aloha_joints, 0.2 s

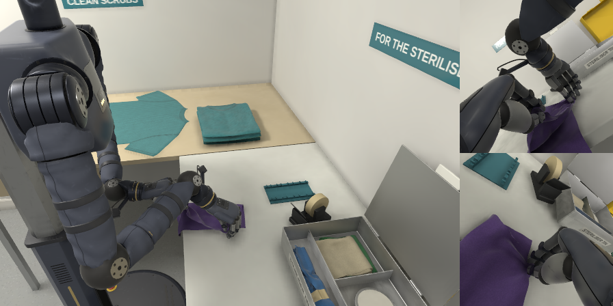R joints 2 23 -45 106 -18 -77 72, 418 -143 866, 2 0 -100, 93 -35 2, 0, tips 15 37 126, 22 52 126, 4 50 127, -13 47 121, -28 49 109. L joints -3 19 -82 97 -91 -66 101, 291 -57 924, 71 -22 -67, -64 19 -74, 0, tips 15 -38 124, 22 -50 126, 4 -49 125, -12 -47 122, -28 -49 109. Torso joints 881. Base. Camera 236 -794 1611, 23 80 -56, 96 -28 -1
[-0.058, 0.338, -1.438, 1.698, -1.582, -1.145, 1.771, 0.00, 0.015, -0.038, 0.124, 0.022, -0.050, 0.126, 0.004, -0.049, 0.125, -0.012, -0.047, 0.122, -0.028, -0.049, 0.109, 0.042, 0.408, -0.788, 1.855, -0.311, -1.349, 1.258, 0.00, 0.015, 0.037, 0.126, 0.022, 0.052, 0.126, 0.004, 0.050, 0.127, -0.013, 0.047, 0.121, -0.028, 0.049, 0.109, 0.881, 0.000, 0.000, 0.000]

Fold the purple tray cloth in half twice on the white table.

[-0.057, 0.338, -1.437, 1.699, -1.580, -1.144, 1.770, 0.00, 0.016, -0.046, 0.122, 0.021, -0.043, 0.122, 0.004, -0.048, 0.124, -0.012, -0.047, 0.122, -0.028, -0.050, 0.109, 0.043, 0.406, -0.789, 1.848, -0.311, -1.347, 1.259, 0.00, 0.016, 0.051, 0.122, 0.021, 0.045, 0.123, 0.004, 0.044, 0.125, -0.013, 0.047, 0.121, -0.028, 0.049, 0.109, 0.880, 0.000, 0.000, 0.000]
